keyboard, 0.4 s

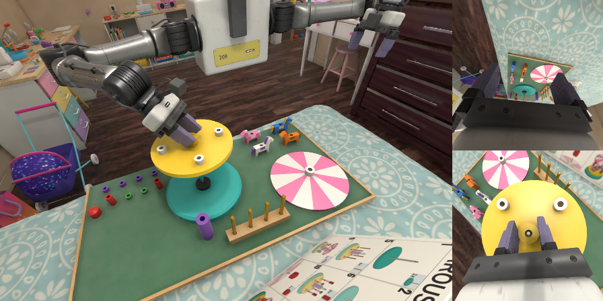R -116 303 390, 65 75 -15, -23 0 -97, 35. L 440 252 712, -22 97 -9, 40 0 -92, 94. Base. Camera 542, -6 68 73, 100 9 0

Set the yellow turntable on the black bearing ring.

R> f63 s1 x12
